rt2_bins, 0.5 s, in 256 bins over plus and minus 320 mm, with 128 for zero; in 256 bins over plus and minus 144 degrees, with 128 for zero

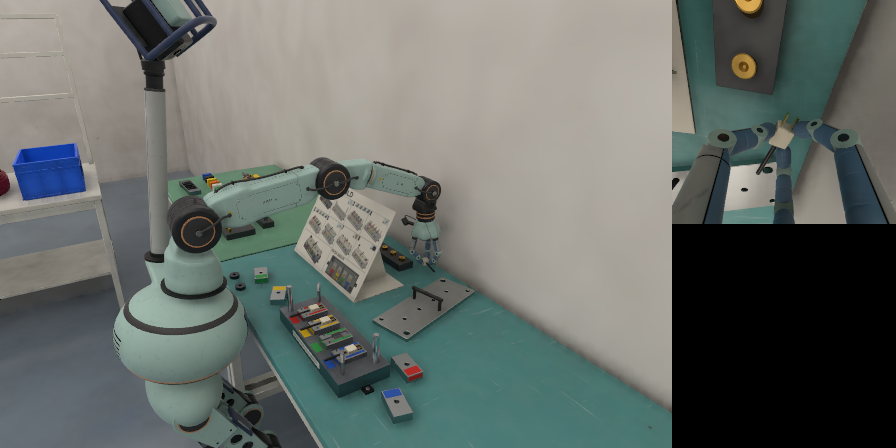R 703 -35 48, 8 0 -100, 95 -31 8, 24, tips 0 -19 146, 18 10 146, -18 10 146. Base. Camera -212 -1094 765, 44 81 -39, 88 -48 -2

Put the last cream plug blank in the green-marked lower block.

0 103 105 169 128 128 120 238 128 128 128 128 128 128 128 128 128 128 128 128
